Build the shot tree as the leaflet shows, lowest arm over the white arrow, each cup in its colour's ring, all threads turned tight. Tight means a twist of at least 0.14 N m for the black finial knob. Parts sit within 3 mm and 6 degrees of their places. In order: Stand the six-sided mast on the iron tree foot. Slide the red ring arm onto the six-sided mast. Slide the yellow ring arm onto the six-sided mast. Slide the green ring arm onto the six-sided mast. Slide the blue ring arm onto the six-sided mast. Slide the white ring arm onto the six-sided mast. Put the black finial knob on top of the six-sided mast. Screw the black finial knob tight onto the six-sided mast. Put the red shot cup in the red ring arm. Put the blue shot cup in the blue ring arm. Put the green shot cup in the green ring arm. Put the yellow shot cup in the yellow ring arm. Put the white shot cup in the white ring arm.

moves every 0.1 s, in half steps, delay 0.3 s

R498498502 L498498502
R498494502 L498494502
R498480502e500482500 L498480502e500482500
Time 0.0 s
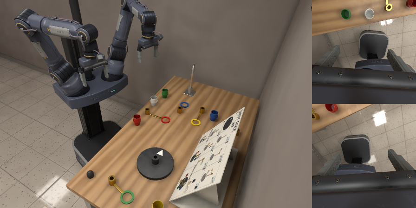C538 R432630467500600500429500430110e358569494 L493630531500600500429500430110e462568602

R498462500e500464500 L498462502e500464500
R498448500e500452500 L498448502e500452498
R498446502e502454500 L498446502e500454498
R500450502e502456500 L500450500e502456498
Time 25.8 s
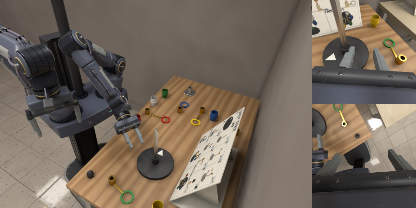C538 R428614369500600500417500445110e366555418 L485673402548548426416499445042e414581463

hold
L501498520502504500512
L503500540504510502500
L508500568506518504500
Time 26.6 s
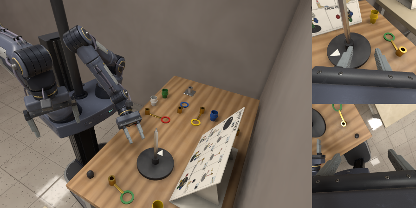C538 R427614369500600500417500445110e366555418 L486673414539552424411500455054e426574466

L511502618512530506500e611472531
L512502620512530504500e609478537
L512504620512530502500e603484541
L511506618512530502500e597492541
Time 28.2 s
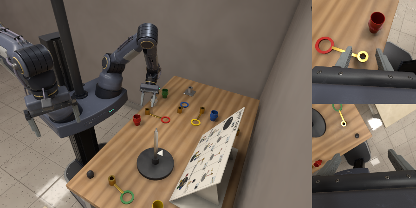C538 R427614369500600500417500445110e366555418 L493686489485574434402500521054e494578484

hold
L500508500
L500522500
L500536500
L500544500
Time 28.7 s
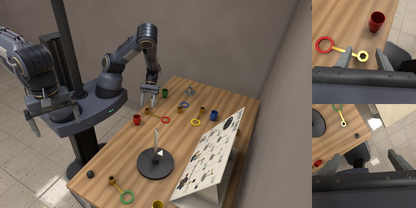C538 R427614369500600500417500445110e366555418 L493686489486574434402500521054e494579484

L500544502e536548489
L498534502
L498518502
L498506502
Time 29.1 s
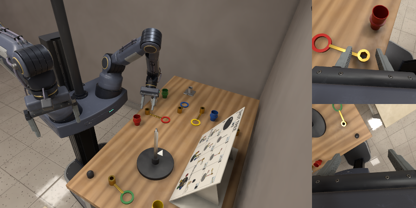C538 R427614369500600500417500445110e366555418 L493695489486574434402500521054e501587483

hold
hold
L500498502500500500492
hold
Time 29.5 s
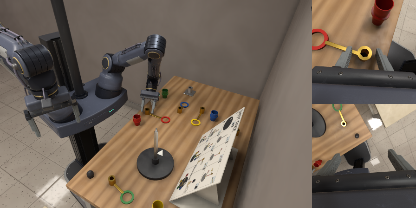C538 R427614369500600500417500445110e366555418 L493698489486574434402500521054e503591483

hold
L498500500500500500492
hold
L498498500500500500492
L498498502
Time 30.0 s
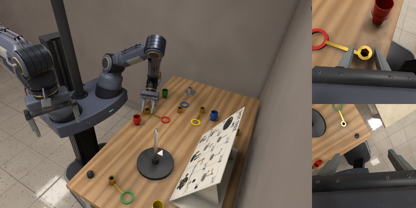C538 R427614369500600500417500445110e366555418 L493698489486574434402500521041e503590483

L498498502500500500492
hold
hold
L498494502
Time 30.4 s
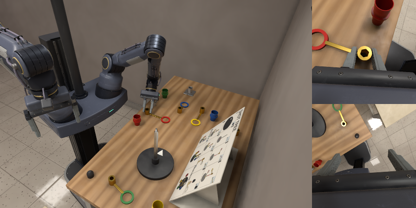C538 R427614369500600500417500445110e366555418 L493697489486574434402500521030e503590483

L498484502500500500492
L500470500
L500458500
L500456502e462456503
L498464502e468468501
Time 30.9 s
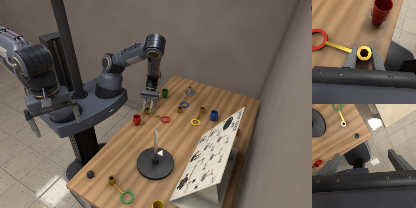C538 R427614369500600500417500445110e366555418 L493695489485574435402499521030e501587483

L498478500
hold
L500496502
hold
